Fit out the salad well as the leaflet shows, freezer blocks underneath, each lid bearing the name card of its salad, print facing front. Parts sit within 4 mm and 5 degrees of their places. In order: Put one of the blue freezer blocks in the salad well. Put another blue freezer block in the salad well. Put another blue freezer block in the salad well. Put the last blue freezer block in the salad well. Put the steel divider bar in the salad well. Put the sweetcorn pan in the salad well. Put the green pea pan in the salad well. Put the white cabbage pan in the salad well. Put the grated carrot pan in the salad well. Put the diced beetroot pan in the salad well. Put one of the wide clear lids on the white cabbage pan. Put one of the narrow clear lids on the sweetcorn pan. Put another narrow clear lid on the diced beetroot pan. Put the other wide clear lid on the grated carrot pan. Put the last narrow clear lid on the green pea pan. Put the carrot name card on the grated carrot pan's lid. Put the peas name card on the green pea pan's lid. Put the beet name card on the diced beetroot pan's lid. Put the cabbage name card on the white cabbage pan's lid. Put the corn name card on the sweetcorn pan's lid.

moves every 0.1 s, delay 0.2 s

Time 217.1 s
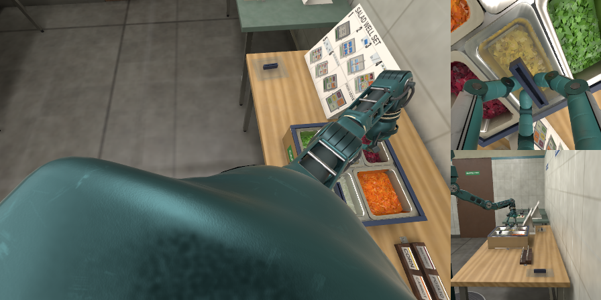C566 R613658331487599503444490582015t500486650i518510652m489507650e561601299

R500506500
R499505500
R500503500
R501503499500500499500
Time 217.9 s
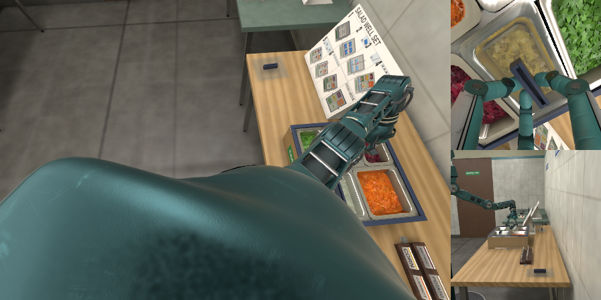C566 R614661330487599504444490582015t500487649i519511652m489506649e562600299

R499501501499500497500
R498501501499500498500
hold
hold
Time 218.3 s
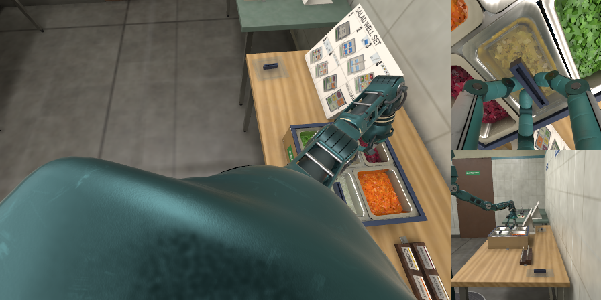C566 R613662330492600502444494583014t500487649i518511652m490506649e560602299

hold
R500501500t500502499i486492493m506497497
Rt500496501i494496497m498501500
Rt500489503i502501500m490506503
Rt500487503i505503500m487507503
Rt500488503i506503501m487508503
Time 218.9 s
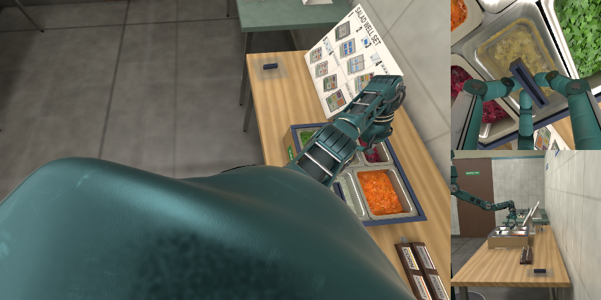C566 R613662330492600501444495583016t500485650i519511652m489507649e560603299

Rt500489502i505503500m492504501
Rt500491502i502501500m495503501
Rt500492502m497502501
R500497500t500493502
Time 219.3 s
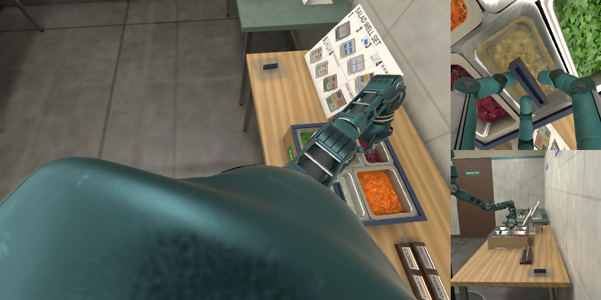C566 R613661330493600501444495583037t500474652i524514652m477514652e560603299

R500487500t500500501i496498499m503499499
R499478506504503500500t500508498i491495497m509495497
R498474514509506498500t500515495i486492494m515491494
R497478521513509497500t500501500i503501501m499501501
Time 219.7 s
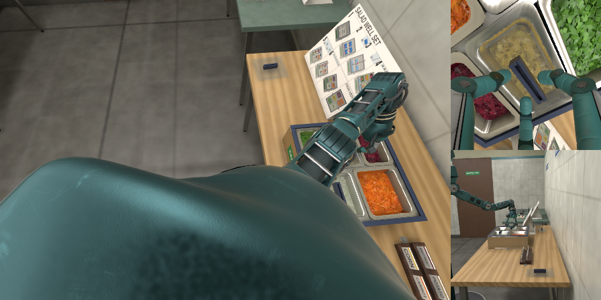C566 R613658330493600501444495583039t500470653i523513652m476514652e559603299

R498485525515511496500
R500490527515511495500
R502492526515511495500
R504492525515511495500
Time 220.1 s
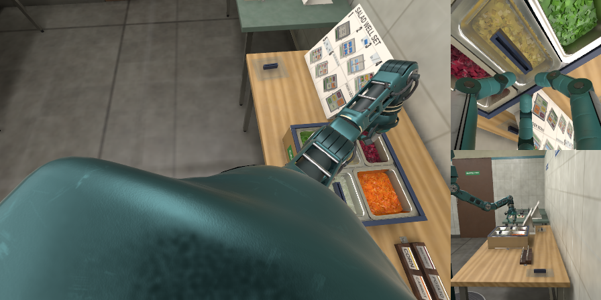C566 R613650340499598520455482587033t500474652i521512652m479512652e559604299

R505491523515512495500
R504490521515512495500
R504489520515513496500
R503488519515513497500
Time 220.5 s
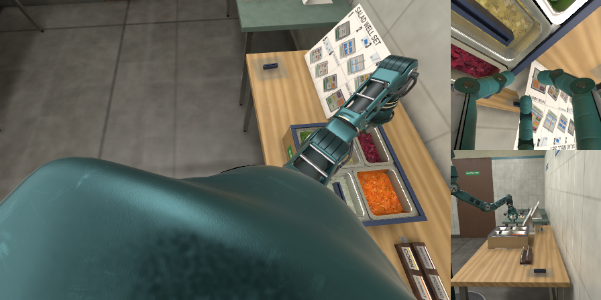C566 R614647350511591539467466588037t500473652i523514652m477513652e557606299

R502487518514513498500
R501487516514512498500
R500486515514512499500
R498486514513512501500
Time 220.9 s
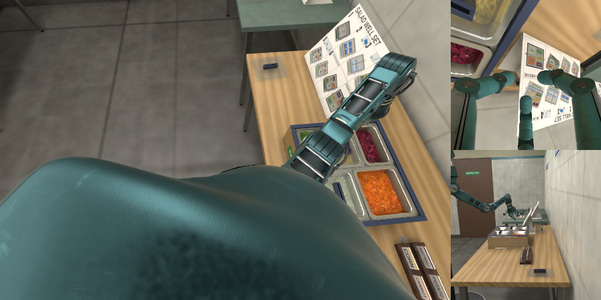C566 R616641358523581554482450584037t500473652i524514652m477513652e556608298

R497485514513512502500
R497485514513511503500
R498485513513510503500
R499485513513510502500
